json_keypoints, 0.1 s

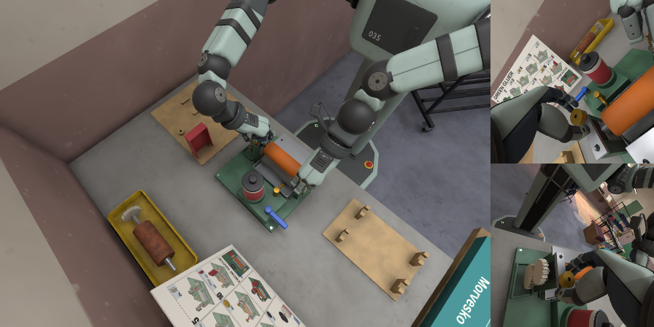R 541 -81 147, 2 0 -100, -73 68 -2, 35, tips 13 16 105, 20 63 106, 5 63 105, -8 34 55. L 541 89 149, 0 -1 -100, -100 -6 0, 35, tips 13 -15 105, 20 -63 105, 5 -63 105, -8 -34 55. Base. Camera 779 166 715, -26 -34 -90, -72 69 -5
{"right": {"points": [538.9, -80.8, 267.4, 561.5, -99.4, 147.9, 521.4, -62.1, 147.0], "thumb": [12.8, 15.6, 104.6], "index": [20.3, 63.0, 105.6], "middle": [5.3, 62.8, 105.5], "ring": [-8.3, 33.9, 55.3]}, "left": {"points": [540.9, 90.8, 268.8, 513.0, 87.4, 148.9, 568.3, 90.9, 148.8], "thumb": [13.0, -14.9, 104.6], "index": [20.1, -62.7, 105.2], "middle": [4.7, -63.1, 105.0], "ring": [-8.3, -34.0, 55.4]}, "base": [0.0, 0.0, 0.000]}

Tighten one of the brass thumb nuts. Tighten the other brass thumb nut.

{"right": {"points": [539.3, -79.9, 267.6, 567.1, -87.9, 147.9, 514.2, -71.9, 147.4], "thumb": [12.8, 15.7, 104.6], "index": [20.3, 63.1, 105.6], "middle": [5.3, 62.9, 105.4], "ring": [-8.3, 33.9, 55.4]}, "left": {"points": [540.9, 88.4, 268.1, 516.9, 74.2, 148.2, 565.1, 101.6, 148.1], "thumb": [13.2, -14.8, 103.8], "index": [20.1, -63.5, 105.1], "middle": [4.7, -63.2, 105.0], "ring": [-8.8, -33.7, 55.1]}}
